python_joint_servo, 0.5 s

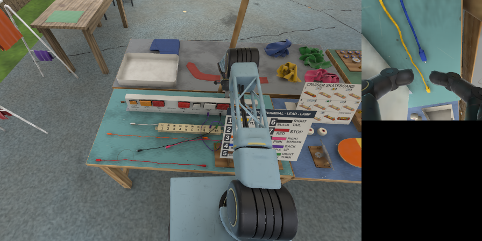R joints 5 78 -5 58 -19 50 33, 876 -202 919, -10 -33 -94, 91 -42 5, 24, tips 0 -25 158, 30 124 158, 0 23 160, -30 125 157. Torso joints 771. Base. Head -2 57. Camera 10 201 1910, 55 -2 -83, -3 -100 0
arm.servo_j([0.086, 1.356, -0.092, 1.009, -0.338, 0.870, 0.568])
arm.gripper.move(0.024)
arm.move_thumb(0.000, -0.025, 0.158)
arm.move_index(0.030, 0.124, 0.158)
arm.move_middle(0.000, 0.023, 0.160)
arm.move_ring(-0.030, 0.125, 0.157)
torso.move(0.771)
base.move(0.000, 0.000, 0.000)
head.move(-0.027, 0.988)

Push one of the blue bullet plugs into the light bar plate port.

arm.servo_j([0.078, 1.456, -0.098, 0.936, -0.340, 0.834, 0.573])
arm.move_thumb(0.000, -0.024, 0.158)
arm.move_ring(-0.030, 0.124, 0.157)
head.move(-0.029, 0.987)
